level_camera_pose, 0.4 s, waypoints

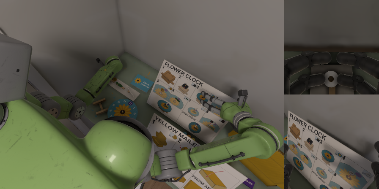R 299 631 329, -3 57 82, 100 0 4, 126, tips 18 -74 147, 18 74 147, -18 74 147, -18 -74 147. L -278 970 687, -44 83 34, 62 0 78, 6, tips 18 14 129, 18 -8 129, -18 -16 130, -18 16 130. Base. Camera 991, -2 88 48, 100 2 0
R575658332497557582600500504126t500500500i500500500m500500500r500500500 L431743422456583534562500578006t500500500i500500500m500500500r500500500 B500500500

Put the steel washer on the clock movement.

L431736422456583534562500578006m500506498r500494498
